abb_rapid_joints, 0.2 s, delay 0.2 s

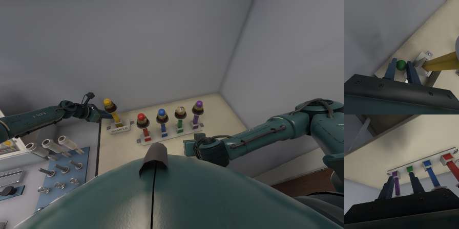R joints 62 40 -107 139 17 -93 104, 330 -121 134, 56 0 -83, 0 100 0, 41. L joints 65 49 -99 62 -48 31 -68, 587 301 51, 42 -49 -76, -75 -66 0, 26. Torso joints 491. Base. Head -6 51. Camera 105 -8 613, 62 -6 -78, -10 -100 0
T_ROB_R: MoveAbsJ [62.4,40.1,-106.5,138.7,16.9,-93.4,104.4], vmax, fine, tool0;
T_ROB_R: g_MoveTo 41.3;
T_ROB_L: MoveAbsJ [64.9,48.7,-98.7,61.7,-47.5,30.8,-67.7], vmax, fine, tool0;
T_ROB_L: g_MoveTo 26.5;
Set_torso [491.0];
Set_base [0.0,0.0,0.0];
Set_head [-5.7,51.2];

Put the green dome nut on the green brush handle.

T_ROB_R: MoveAbsJ [62.3,40.1,-106.7,138.5,16.7,-93.3,104.5], vmax, fine, tool0;
T_ROB_L: MoveAbsJ [77.7,64.5,-104.9,80.8,-53.4,33.8,-58.2], vmax, fine, tool0;
T_ROB_L: g_MoveTo 13.8;
Set_torso [492.4];
Set_base [-0.1,0.0,0.0];
